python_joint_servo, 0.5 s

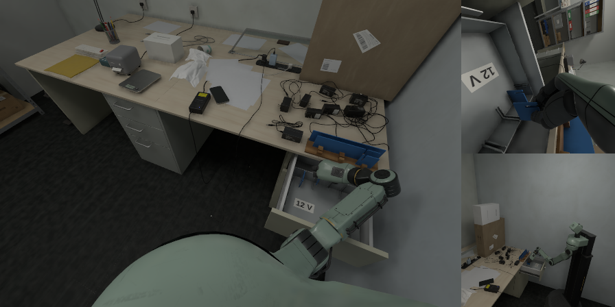R joints 75 33 71 52 -98 -128, 413 -545 136, 49 -35 -80, 61 79 3, 0, tips 19 46 149, 31 65 149, 9 63 150, -13 52 68. Torso joints 462. Base. Head -18 52. Camera 102 -24 858, 59 -19 -79, -31 -95 0
arm.servo_j([1.302, 0.579, 1.242, 0.913, -1.718, -2.243])
arm.gripper.move(0.000)
arm.move_thumb(0.019, 0.046, 0.149)
arm.move_index(0.031, 0.065, 0.149)
arm.move_middle(0.009, 0.063, 0.150)
arm.move_ring(-0.013, 0.052, 0.068)
torso.move(0.462)
base.move(0.000, 0.000, 0.000)
head.move(-0.314, 0.904)

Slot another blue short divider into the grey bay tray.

arm.servo_j([1.302, 0.582, 1.180, 0.904, -1.690, -2.304])
arm.move_thumb(0.020, 0.063, 0.143)
arm.move_index(0.029, 0.058, 0.147)
arm.move_middle(0.007, 0.055, 0.146)
base.move(0.000, 0.000, -0.001)
